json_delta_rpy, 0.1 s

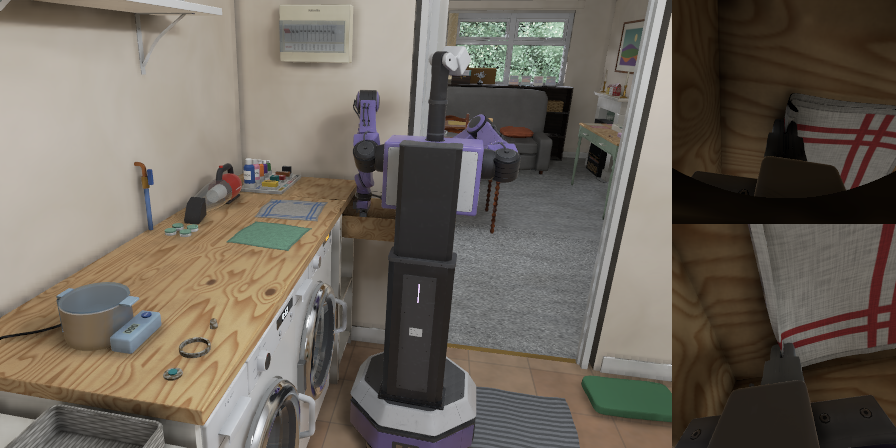R 327 68 763, 0 0 -100, 100 5 0, 2. L 318 303 765, 0 0 -100, 100 5 0, 2. Base. Camera -1744 -109 1509, 91 24 -33, 26 -97 1

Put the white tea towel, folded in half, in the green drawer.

{"right": {"position": {"x": -0.9, "y": 0.0, "z": 0.0}, "grip": 0.45}, "left": {"position": {"x": -1.0, "y": -0.2, "z": -0.1}, "grip": 0.45}}
